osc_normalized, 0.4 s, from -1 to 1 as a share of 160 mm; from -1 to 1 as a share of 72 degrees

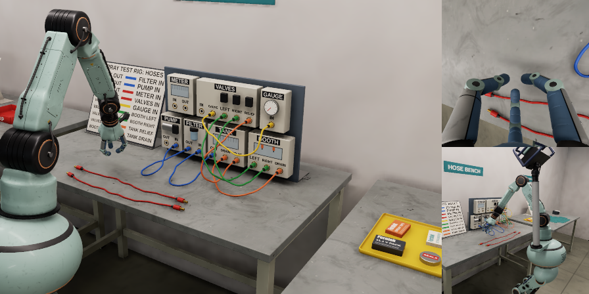R 467 193 88, 32 33 -89, -40 -80 -44, 25, tips 0 -20 146, 17 10 146, -18 10 146. Base. Camera -788 -1091 748, 79 50 -35, 53 -85 1

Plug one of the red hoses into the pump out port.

[-0.380, 0.327, -0.094, 0.115, 0.052, 0.281, 0.66, 0.000, 0.000, 0.000, 0.000, 0.000, 0.000, 0.000, 0.000, 0.000, 0.000, 0.000, 0.000]
